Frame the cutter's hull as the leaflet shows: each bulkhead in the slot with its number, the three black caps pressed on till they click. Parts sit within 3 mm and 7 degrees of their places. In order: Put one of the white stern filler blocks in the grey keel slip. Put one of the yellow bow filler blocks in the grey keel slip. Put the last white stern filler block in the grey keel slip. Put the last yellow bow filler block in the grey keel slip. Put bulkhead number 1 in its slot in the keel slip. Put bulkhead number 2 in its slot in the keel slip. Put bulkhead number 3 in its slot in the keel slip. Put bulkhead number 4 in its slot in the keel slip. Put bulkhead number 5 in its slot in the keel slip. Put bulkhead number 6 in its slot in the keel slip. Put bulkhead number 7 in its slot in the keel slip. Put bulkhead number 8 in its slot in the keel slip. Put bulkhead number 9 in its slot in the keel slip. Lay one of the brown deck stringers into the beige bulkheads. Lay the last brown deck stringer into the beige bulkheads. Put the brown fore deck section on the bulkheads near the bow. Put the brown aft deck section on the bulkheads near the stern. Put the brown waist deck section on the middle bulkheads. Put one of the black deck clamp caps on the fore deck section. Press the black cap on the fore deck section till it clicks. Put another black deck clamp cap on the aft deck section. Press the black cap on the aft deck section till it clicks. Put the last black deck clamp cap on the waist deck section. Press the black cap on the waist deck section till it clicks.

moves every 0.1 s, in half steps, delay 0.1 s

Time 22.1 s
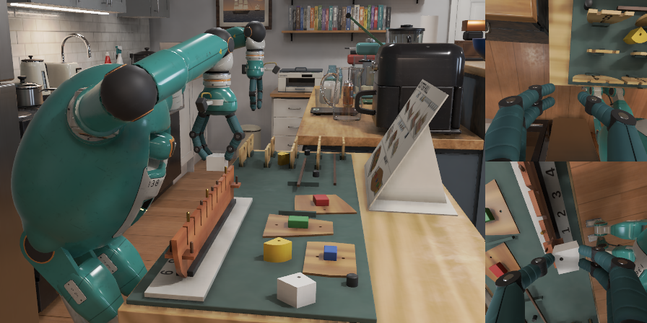C513 R488568538498600500406499535034t500474645i512526647m488526647e455527475 L512559693500600500484500401034t500526645i512475647m488475647e454518737

R503508500
R500508500
R500508500
R500510500
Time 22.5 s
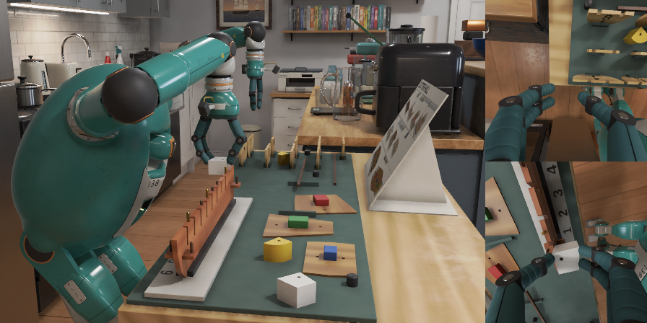C513 R489570538498600500406499535034t500474645i512526647m488526647e455527475 L512559693500600500484500401034t500526645i512475647m488475647e454518737

R500512500
hold
hold
hold
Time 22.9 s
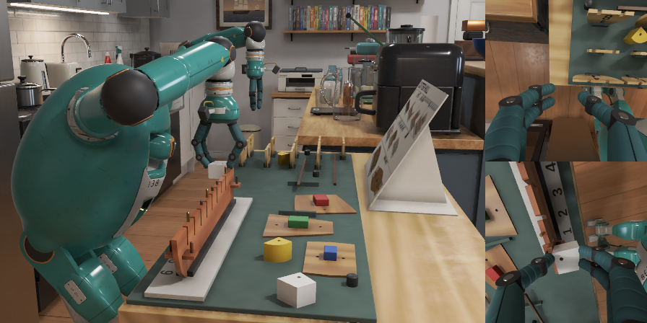C513 R488572538498600500406499535034t500474645i512526647m488526647e455528474 L512559693500600500484500401034t500526645i512475647m488475647e454518737

Rt500504499i500497499m500497499
Rt500501500i500499500m500499500
Rt500498500i500502500m500502500
Rt500497500i500503500m500503500
Rt500496500i500504500m500504500
Rt500494500i500506500m500506500
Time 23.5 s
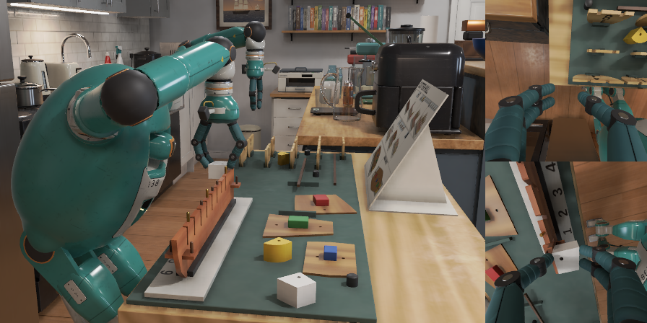C513 R488572538498600500406499535038t500472645i512528647m488527647e455528474 L512559693500600500484500401034t500526645i512475647m488475647e454518737

hold
Ri500503500
hold
hold
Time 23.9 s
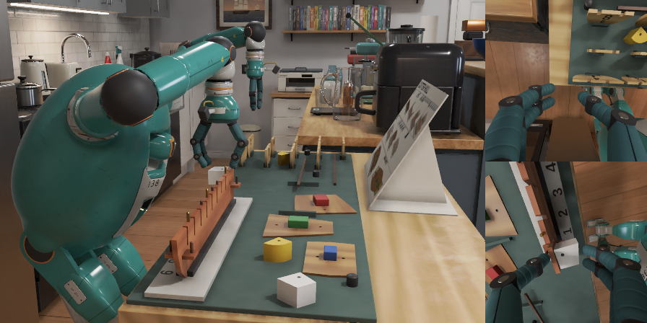C513 R488572538498600500406499535049t500467645i512533647m488533647e455528474 L512559693500600500484500401034t500526645i512475647m488475647e454518737

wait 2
R500486497
R503472492501506501500t500499500
R513466468500526500500
R522468442500546500500i500501500
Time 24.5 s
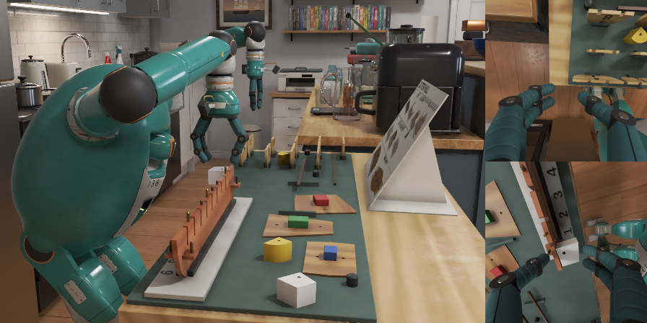C513 R489568537498600500408498539050t500466645i512533647m488533647e455527474 L512559693500600500484500401034t500526645i512475647m488475647e454518737

R528478426500558500500
R530488424499560501500
R522494440499548501500
R515496461499532499500
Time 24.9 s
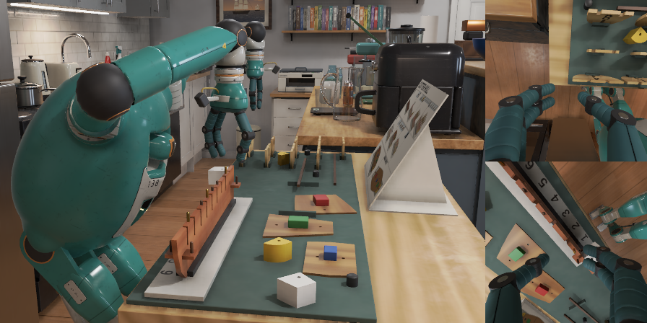C513 R495563521497600500432498573050t500466645i512534647m488533647e446525471 L512559693500600500484500401034t500526645i512475647m488475647e454518737

R512500469499526499500
R515506466499526499500t500499500i500501500m500501500
R522514448500540500500
R528522428500556500500t500498500m500502500
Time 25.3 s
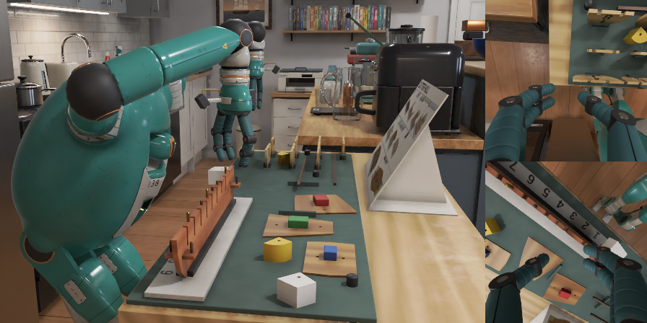C513 R498564513498600500450499587051t500465645i512534647m488533647e442525470 L512559693500600500484500401034t500526645i512475647m488475647e454518737

R533528416500566500500
R536530413499570499500i500501500e486500497
R536530410497572500500e493500498
R536530413499570499500m500501500
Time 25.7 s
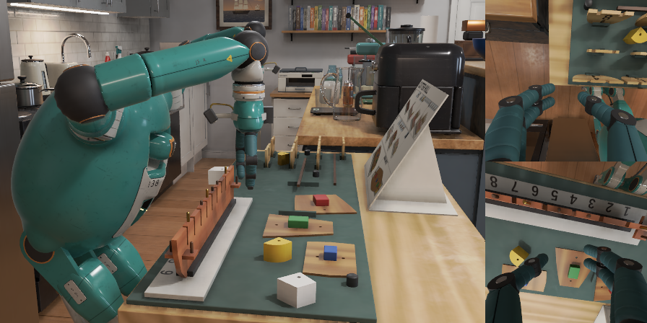C513 R505570495498600501498499600053t500464645i512534647m488535647e438526469 L512559693500600500484500401034t500526645i512475647m488475647e454518737

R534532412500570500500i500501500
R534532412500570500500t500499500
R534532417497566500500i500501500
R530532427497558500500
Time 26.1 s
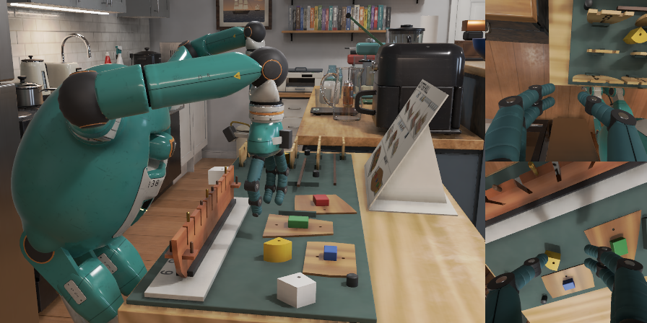C513 R512577475498600501550500587054t500464645i512535647m488535647e439528469 L512559693500600500484500401034t500526645i512475647m488475647e454518737

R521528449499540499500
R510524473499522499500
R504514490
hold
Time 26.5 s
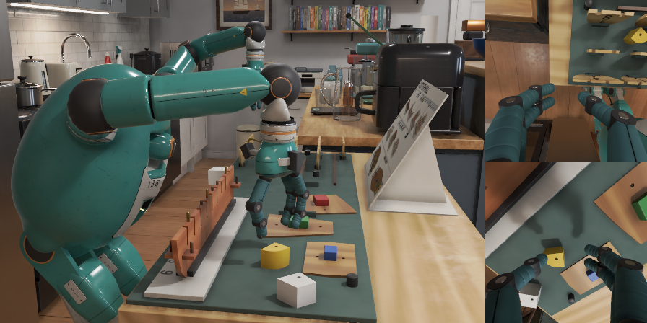C513 R516583466498600501571501571055t500463645i512535647m488535647e443531469 L512559693500600500484500401034t500526645i512475647m488475647e454518737

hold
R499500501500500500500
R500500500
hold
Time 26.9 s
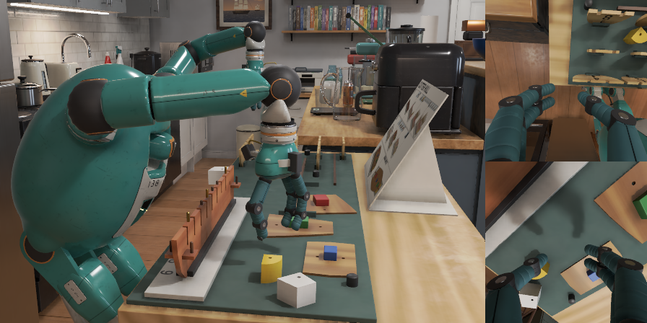C513 R516583466498600500571501571055t500463645i512535647m488535647e443531469 L512559693500600500484500401034t500526645i512475647m488475647e454518737

hold
R500498494500510500500
R497498486500524500500i500499500m500499500
R495496472500542500500t500504500i500497500m500497500
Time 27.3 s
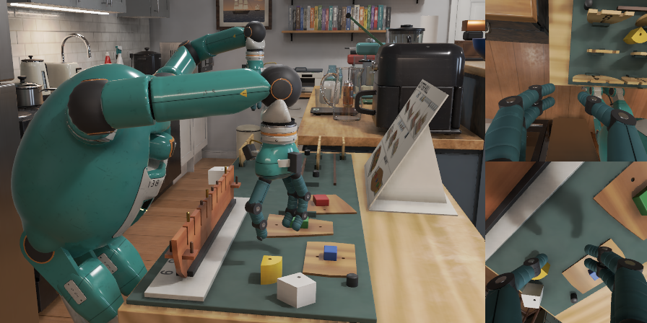C513 R516583465498600500574501567055t500463645i512535647m488535647e443531469 L512559693500600500484500401034t500526645i512475647m488475647e454518737

R492494457500558500500t500502500i500498500m500498500
R491494453499568501500t500507499i500495499m500495499
R491494450500574503500t500501500i500498500m500499500
R491496453501572501500t500504500i500497500m500496500e504494501
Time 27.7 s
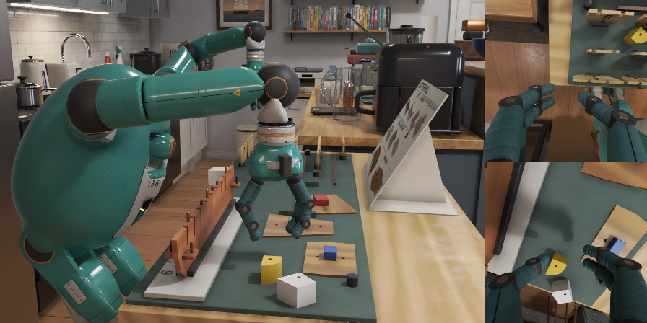C513 R514582456498600500596502527048t500467645i512532646m488532646e442531469 L512559693500600500484500401034t500526645i512475647m488475647e454518737

R492500457500564500500t500499501i500501501m500501501
R495506469497546500500i500501500
R497514483499526501500i500501500m500501500
Rt500499500
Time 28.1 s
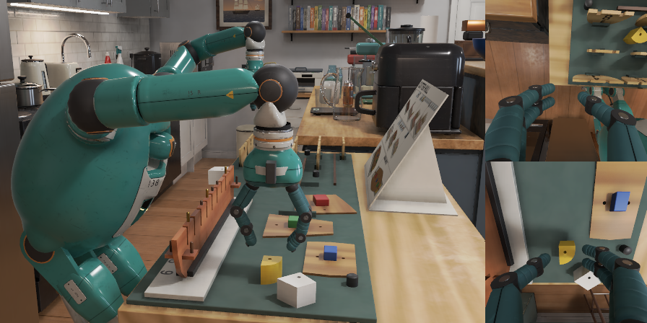C513 R513582448498600500599502486047t500467645i512532647m488532647e443531469 L512559693500600500484500401034t500526645i512475647m488475647e454518737

R500502500500502500500
R500500500
hold
R500502500t500501500m500499500
R501514499500498500500t500504499i500497499m500497499
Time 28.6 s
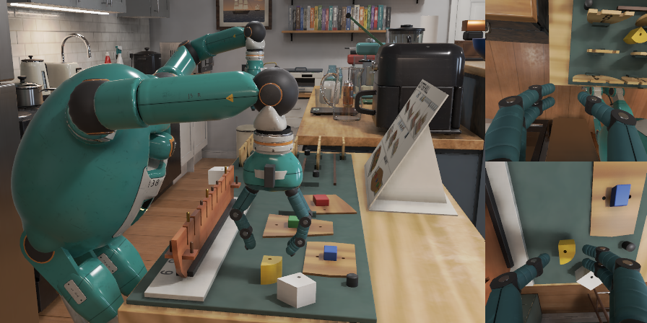C513 R513583448498600501599502483048t500467645i512532647m488532647e443532469 L512559693500600500484500401034t500526645i512475647m488475647e454518737

R501526499499496499500t500503500i500497500m500497500
R501528499t500505500i500495500m500495500
R500522500
R500514500t500501500i500499500m500499500
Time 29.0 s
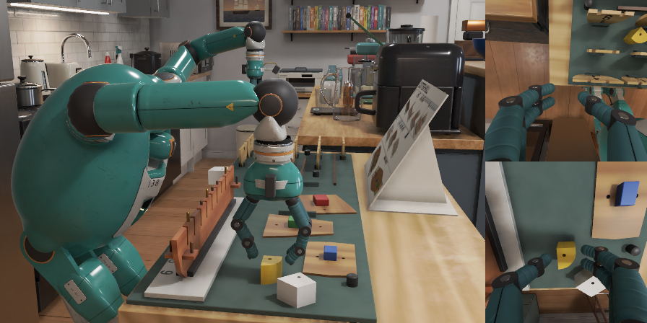C513 R513587447498600500599502485042t500470645i512530646m488529646e443533469 L512559693500600500484500401034t500526645i512475647m488475647e454518737

R500506500t500505499i500496499m500496499
Rt500501500i500499500m500499500
Rt500504499i500497499m500496499
Rt500503501i500497501m500496501
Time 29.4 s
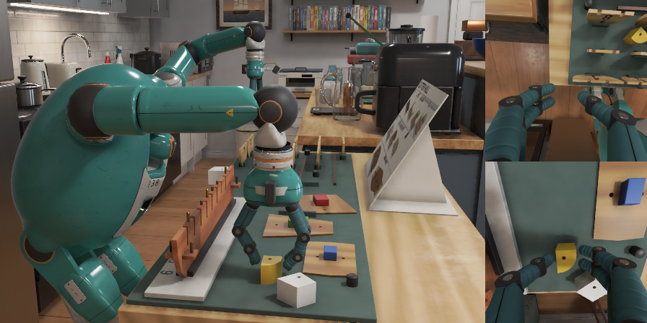C513 R513589447498600500599502485035t500474645i512526646m488526646e443533469 L512559693500600500484500401034t500526645i512475647m488475647e454518737

Ri500496501
Rt500503501m500496501
Rt500503500i500495500m500497500
Rt500504499i500497499m500497499
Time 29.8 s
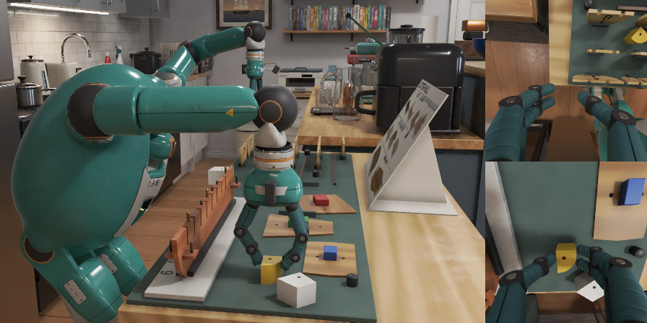C513 R513589447498600500599502485028t500477646i512523647m488521647e443533469 L512559693500600500484500401034t500526645i512475647m488475647e454518737

Rt500507498i500495498m500495498
Rt500509497i500493498m500494498
hold
hold
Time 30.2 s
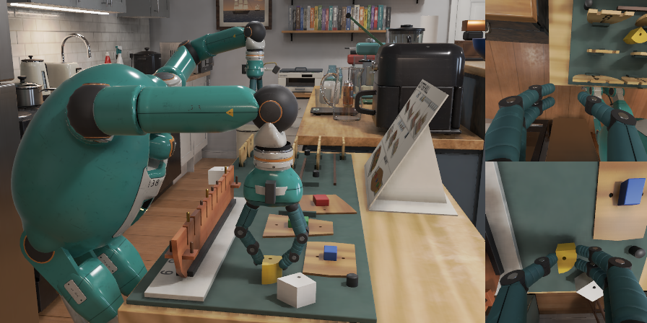C513 R513589447498600500599502485024t500479645i512522646m488519646e443533469 L512559693500600500484500401034t500526645i512475647m488475647e454518737

R500496500i500493498m500494498
R499482501
R493464498500502500500
R472444491
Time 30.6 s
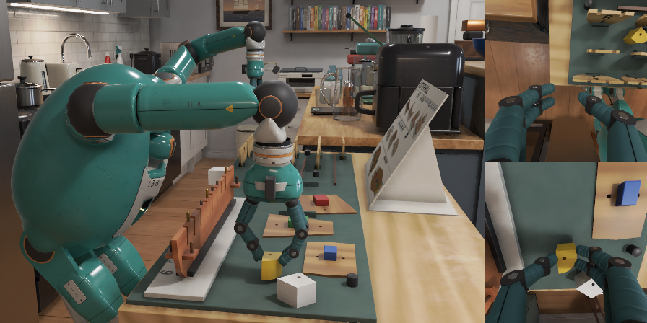C513 R513587447498600500599502485024t500479645i512522646m488519646e443533469 L512559693500600500484500401034t500526645i512475647m488475647e454518737

R447430485500502500500
R427428479
R418434476
R418442476
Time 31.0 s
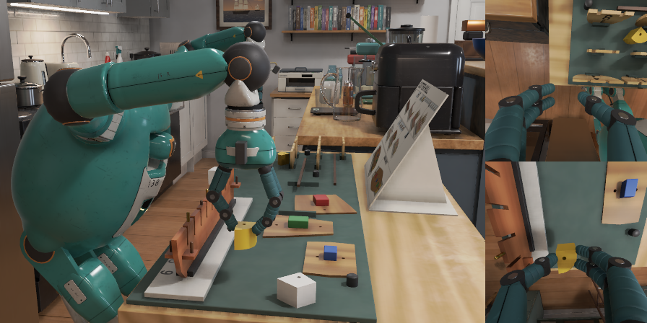C513 R500572444498600500599501484024t500479645i512522646m488519646e434527468 L512559693500600500484500401034t500526645i512475647m488475647e454518737

R427448479
R447464485
R466484491
R483508494
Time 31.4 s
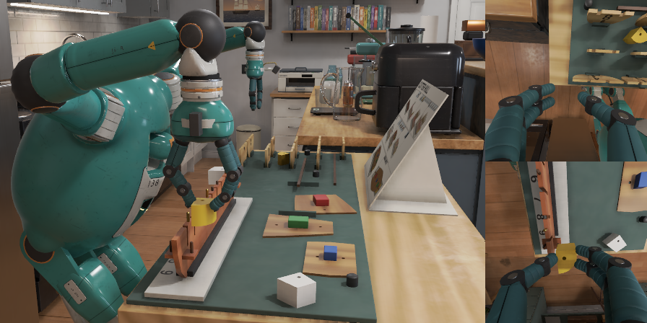C513 R486562440498600500599502484024t500479645i512522646m488519646e421522468 L512559693500600500484500401034t500526645i512475647m488475647e454518737

R492522497
R496518499
hold
R500500500
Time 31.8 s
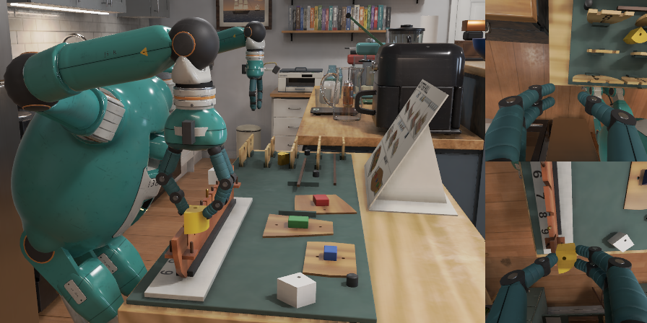C513 R485565440498600500599502484024t500479645i512522646m488519646e419521468 L512559693500600500484500401034t500526645i512475647m488475647e454518737

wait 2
R497508500501504499500
R494516500501508499500
R492516500501506499500
R490514501
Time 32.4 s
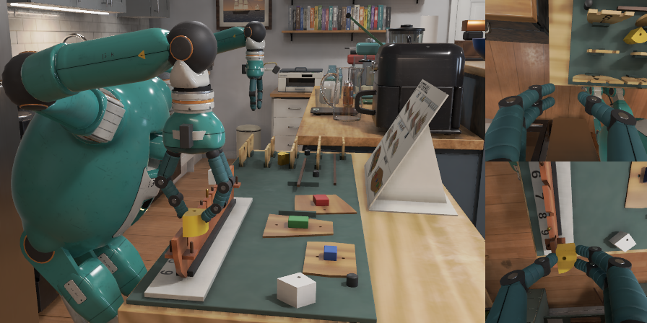C513 R484567440499600501598501481024t500479645i512522646m488519646e417521469 L512559693500600500484500401034t500526645i512475647m488475647e454518737

R494510500
R499508501
R500508500
R500508500
